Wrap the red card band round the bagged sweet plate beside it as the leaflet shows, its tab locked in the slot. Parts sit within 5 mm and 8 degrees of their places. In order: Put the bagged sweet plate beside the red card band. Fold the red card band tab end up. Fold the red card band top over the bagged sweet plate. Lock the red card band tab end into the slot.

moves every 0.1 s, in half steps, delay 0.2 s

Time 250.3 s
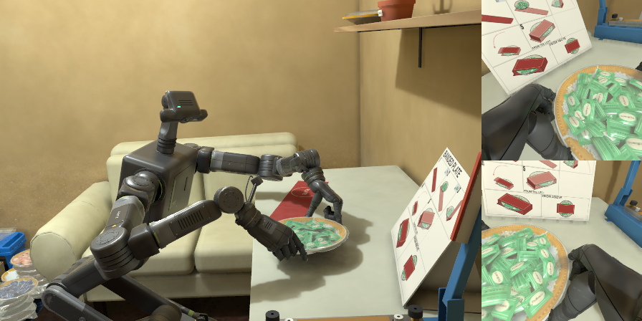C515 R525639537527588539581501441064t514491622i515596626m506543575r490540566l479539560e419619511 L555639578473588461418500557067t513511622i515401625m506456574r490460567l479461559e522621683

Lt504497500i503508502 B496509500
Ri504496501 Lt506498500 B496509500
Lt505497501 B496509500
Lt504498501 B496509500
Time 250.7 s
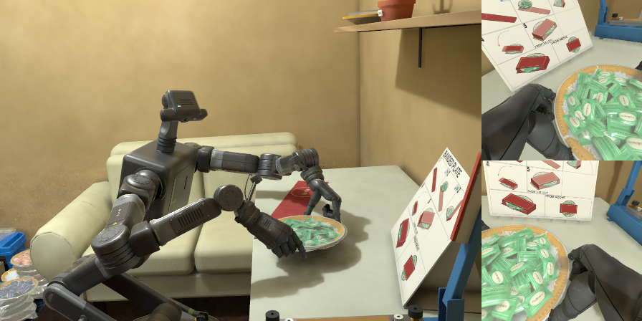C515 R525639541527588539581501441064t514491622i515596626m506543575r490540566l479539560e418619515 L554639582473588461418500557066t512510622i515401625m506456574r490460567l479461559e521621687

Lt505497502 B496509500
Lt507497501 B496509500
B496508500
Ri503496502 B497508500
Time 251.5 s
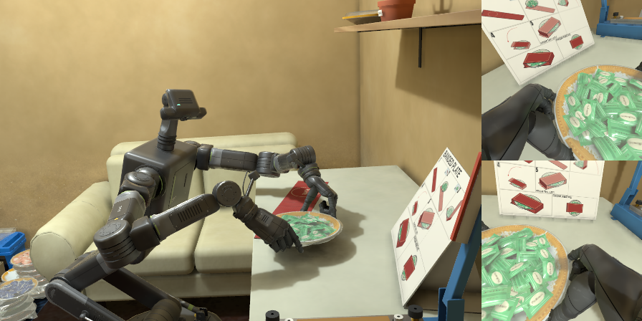C515 R523639548527588538581501441065t514491622i516598626m506543575r490540566l479539560e417619523 L553639590473588461418500557066t512510622i515402626m506456574r490460567l479461559e520621695

Ri502496501 Li503507502 B499501500
hold
B499502500
Ri503497501 B498504500
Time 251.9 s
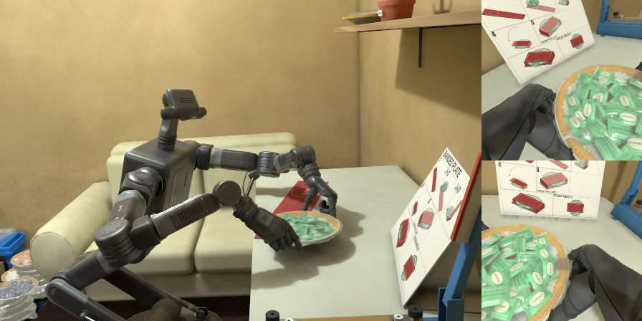C515 R523639549527588539581501441065t514491622i515597626m506543575r490540566l479539560e417619523 L553639590473588461418500557066t512510622i515402626m506456574r490460567l479461559e520621695

B498506500
Li503507502 B497507500
Ri503498501 B497507500
B496508500
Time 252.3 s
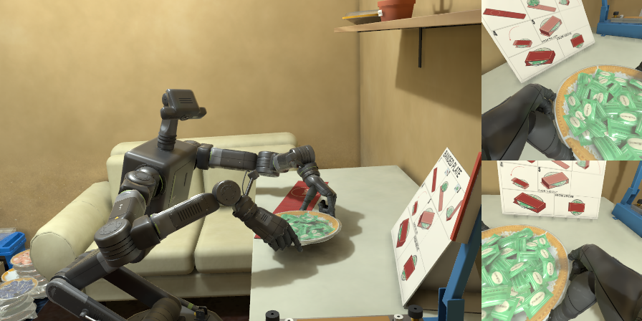C515 R523639551527588539581501441065t514491622i515598626m506543575r490540566l479539560e417619526 L553639593473588461418500557066t512510622i515401626m506456574r490460567l479461559e520621698

B496509500
Li503507502 B496509500
Ri504498501 B496509500
Ri504498500 B496509500
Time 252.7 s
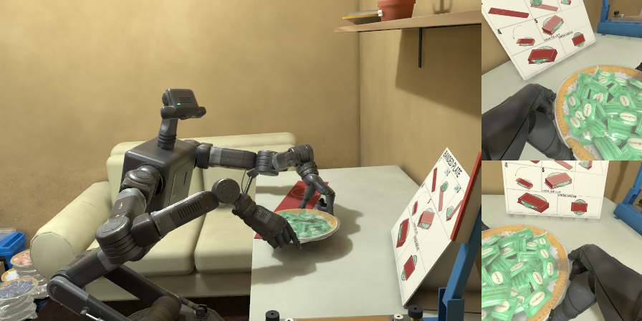C515 R522639555527588539581501441066t514491622i515599626m506543575r490540566l479539560e416619530 L552639596473588461418500557067t512510622i515401626m506456574r490460567l479461559e519621702

Ri504499500 Li503506502 B496510500
Li503506501 B496509500
B497508500
Li503506502 B497507500
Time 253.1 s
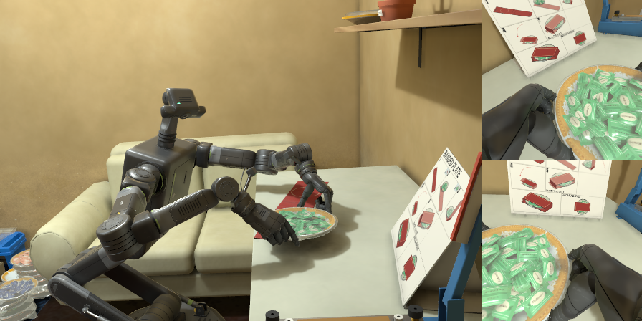C515 R522639559527588539581501441065t514491622i516599625m506543575r490540566l479539560e415619534 L552639601473588461418500557067t513510622i515399625m506456574r490460567l479461559e518621706

Ri503499501 Li503505501 B497506500
Ri503498501 Li503504501 B498504500
Li503503501 B499503500
Ri503497501 Li503503501
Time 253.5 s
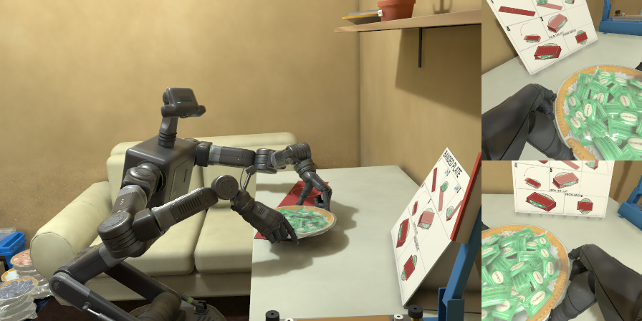C515 R521639563527588539581501441065t514492622i516599625m506543575r490540566l479539560e415619537 L551639604474588461418501557068t513510622i515398625m506456574r490460567l479461559e518621709

B499502500
Li503502501 B499503500
Ri503497501 Li503501500 B498505500
Li503501500 B497506500
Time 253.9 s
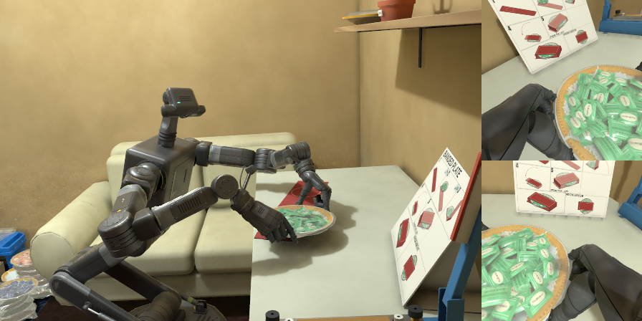C515 R521639563527588539581502441065t514491622i516599626m506543575r490540566l479539560e415619538 L551639605474588461418500557068t513510622i515398625m506456574r490460567l479461559e518621710

Li503501500 B497505500
hold
Li503500500
hold
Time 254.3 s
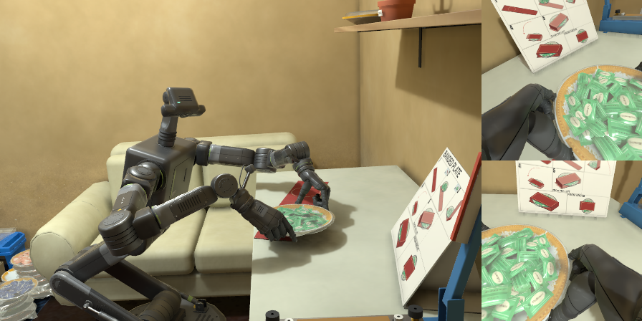C515 R521639566527588539581501441065t514491622i516598626m506543575r490540566l479539560e414619540 L550639608474588461418501557068t513510622i515397624m506456574r490460567l479461559e517621712

Ri503496501
Li503499500
Ri502496501
Li503499500
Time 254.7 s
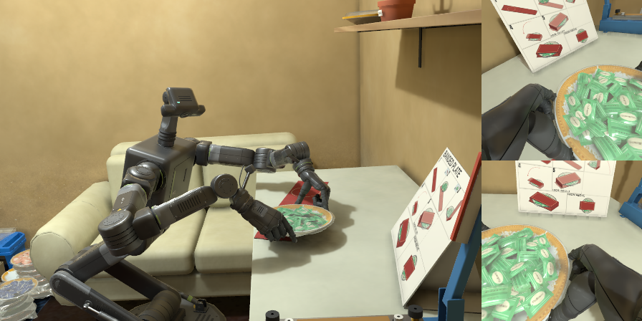C515 R521639565527588539581501441064t514491622i516598626m506543575r490540566l479539560e414619540 L551639607473588461418500557068t513510622i515396624m506456574r490460567l479461559e517621712

hold
hold
Ri503496501
hold
Li502499500
Ri503496501
hold
hold
Ri503495502
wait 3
Ri504494501
hold
Ri504496501 Li502501501
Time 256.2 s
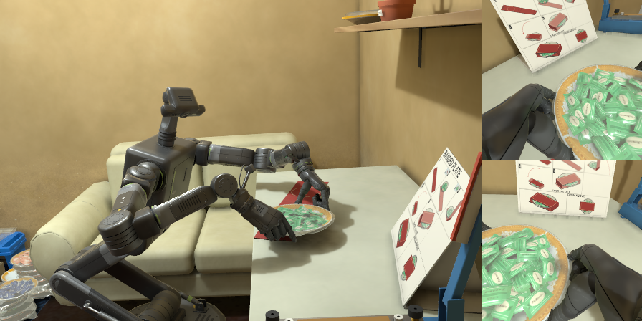C515 R521639566527588538581501441064t514491622i516597626m506543575r490540566l479539560e414619540 L550639607473588461418500558068t512508623i515395624m506456574r490460567l479461559e517621712

hold
hold
Ri503495501
hold
hold
Li502499500
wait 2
Ri503495502
hold
Li502501500
hold
Ri503494501
Ri503495501
hold
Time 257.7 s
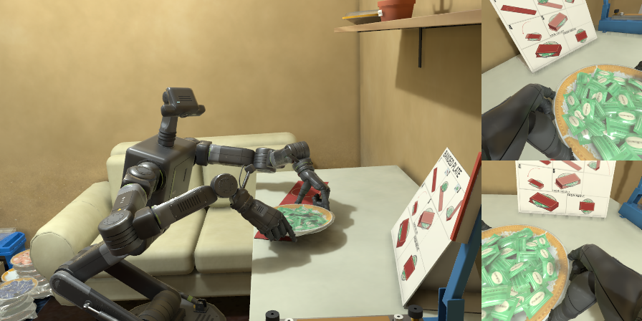C515 R521639566527588538581501441064t514491622i516597626m506543575r490540566l479539560e414619540 L550639607473588461418500558067t511509622i515396624m506456574r490460567l479461559e517621712

hold
Li501502501
Li501503501
Ri502496501 Li502505502
Lt508499501i502506502
Li502506502
Li502507502
Li502507502
Li502508502
Li502508502
Ri503496501 Li502509502
hold
Li502509503
hold
Lt507497500
Li502511502
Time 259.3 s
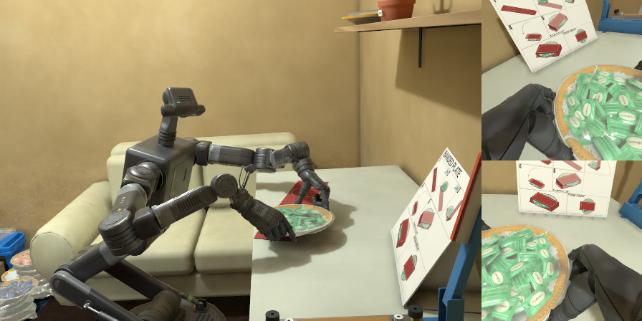C515 R521639566527588539581501441064t514491622i515597626m506543575r490540566l479539560e414619540 L550639607473588461418500558069t512511622i515398625m506456574r490460567l479461559e517621712

R503494514 L489492498
R506492531i503496501 L492492516i502509502
R513490552498496499500 L497490539500500500500t504498501i502508502
R521490582 L503490570500498500500t506498501
R527490606498494499500i503496501 L506492594500496500500
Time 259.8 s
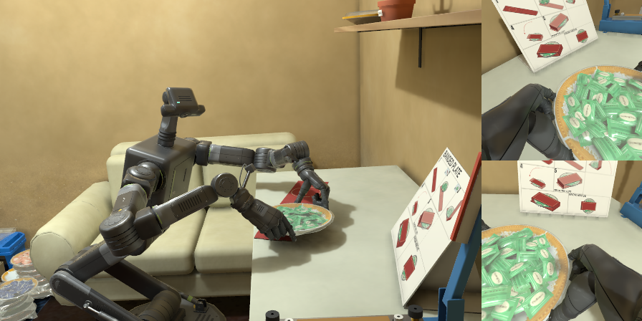C515 R521639569526588539581501442064t514491622i516596626m506543575r490540566l479539560e417619540 L551639611474588461418501557066t512510622i515401625m506456574r490460567l479461559e518622715

R529492617498494499500 L510494606t507498501i503508502
R528494618499492497500 L509496608499498502500e499508591
R528494618499492497500 L508494605500496500500
R527494617 L507494607502496501500
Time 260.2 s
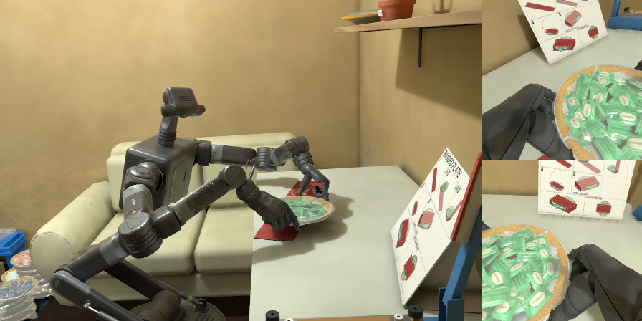C515 R527638589525588539583501444064t514491622i516596626m506543575r490540566l479539560e430623543 L554639631475588460416501554067t512511622i515401625m506456574r490460567l479461559e519625733

R528494618498494499500 L509494608502496501500i503508502
R530494620498492499500 L509496608
R530494620 L509496608500496500500i503508502
R528494618501494498500 L508496605
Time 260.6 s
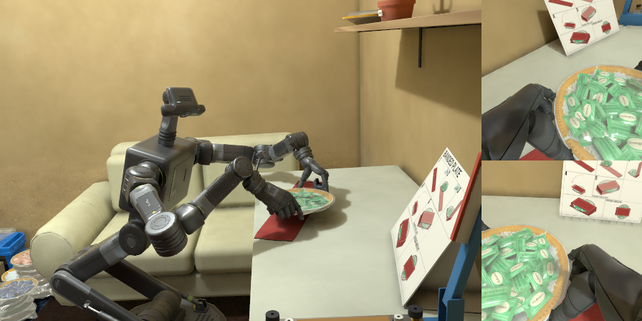C515 R532639609524588540585501448064t514491622i516596626m506543575r490540566l479539560e447626550 L558639653477588459414501551067t512511622i515401625m506456574r490460567l479461559e515626751

R528494618501494498500 L510494606501498503500e470496576
R527494617498492499500 L510496603501498503500
R527494617498492499500 L510496603502496501500
R527494617i502496502 L508496605500496500500i504508502
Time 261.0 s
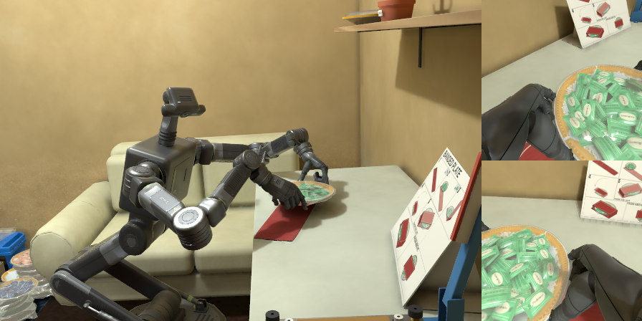C515 R537639631522588541587501450064t513491622i516596626m506543575r490540566l479539560e463627562 L561639675478588458412501548067t512511622i515401625m506456574r490460567l479461559e509626767

R527496617499494497500 L510494603500498500500
R526496615499494497500i502495501 L509496600502498501500
R524500603501494498500 L507502589502498501500
R520508591500494500500i503495501 L504508575500498500500
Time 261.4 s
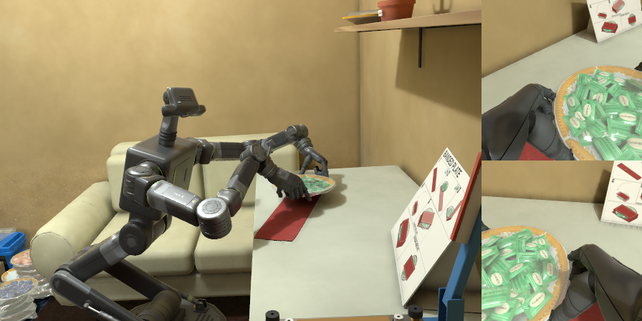C515 R542639652521588542588501453066t513490622i515598626m506543575r490540566l479539560e477625577 L565639697479588457411501545067t512511622i515401625m506456574r490460567l479461559e500626780

R515514573i503498501 L504516558e474496528
R511518558499496497500 L501518542500500500500
R506510538 L496512519
Ri503497501
